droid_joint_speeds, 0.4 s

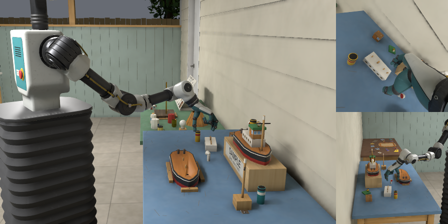R joints 44 -5 53 -27 -67 33, 658 -242 108, -3 -6 -100, 89 -46 0, 73, tips 15 3 124, 23 91 125, 6 90 125, -10 40 66, -21 39 60. Torso joints 448. Base. Camera -445 -1388 577, 59 77 -24, 79 -61 1

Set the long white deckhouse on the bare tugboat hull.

[0.00, 0.01, 0.01, 0.01, 0.00, -0.01, 0.25, 0.000, 0.000, 0.000, 0.000, 0.000, 0.000, 0.000, 0.000, 0.000, 0.000, 0.000, 0.000, 0.000, 0.000, 0.000, 0.000, 0.151, 0.262, -0.382]
